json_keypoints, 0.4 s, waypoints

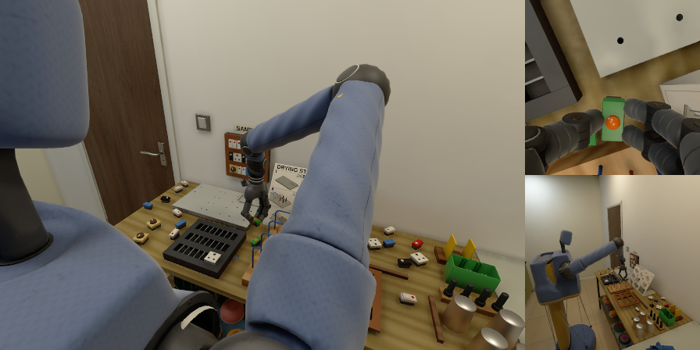R 781 91 88, -1 1 -100, 91 -41 -1, 18, tips 0 -20 176, 15 20 178, -15 21 177. Base. Camera -19 -268 738, 82 34 -45, 39 -92 2
{"arm": {"points": [782.6, 90.5, 207.7, 764.2, 99.0, 87.9, 798.7, 83.4, 87.5], "thumb": [0.0, -20.1, 176.0], "index": [15.2, 20.0, 177.7], "middle": [-15.2, 20.6, 177.4]}, "base": [0.0, 0.0, 0.000]}

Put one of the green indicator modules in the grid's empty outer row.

{"arm": {"points": [741.8, 149.3, 221.0, 733.0, 158.2, 101.1, 747.6, 140.1, 101.0], "thumb": [0.0, -4.6, 169.5], "index": [15.2, 7.3, 173.0], "middle": [-15.2, 8.7, 173.1]}, "base": [0.0, -0.1, 0.000]}
